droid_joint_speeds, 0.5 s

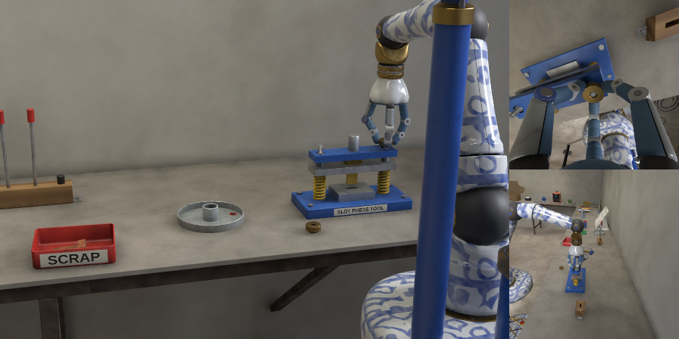R joints 9 21 6 84 -2 75 136, 535 -40 158, 0 0 -100, -76 -65 0, 26, tips 0 -22 146, 19 10 146, -18 10 146. Torso joints 399. Base. Camera -1044 708 657, 92 -25 -32, -26 -97 0

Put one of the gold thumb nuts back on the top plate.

[-0.04, 0.00, -0.05, 0.00, 0.02, 0.00, 0.29, 0.79, 0.000, -0.037, 0.015, 0.041, 0.024, 0.022, -0.036, 0.030, 0.022, 0.000, 0.000, 0.000, 0.000]
